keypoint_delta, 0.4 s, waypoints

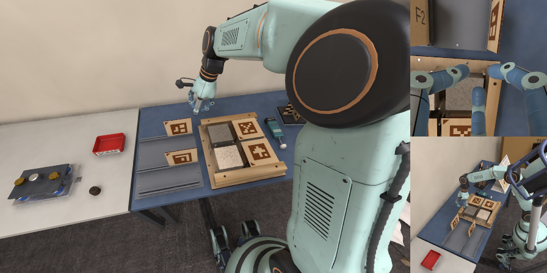R -31 414 455, -27 96 1, 23 5 97, 27, tips 0 -22 146, 19 11 147, -19 11 147. Base. Head -12 53. Camera 627, 0 79 61, 100 0 0

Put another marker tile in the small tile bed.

R423498520542508495516503497t500500500i500500500m500500500 B500500500 E499500
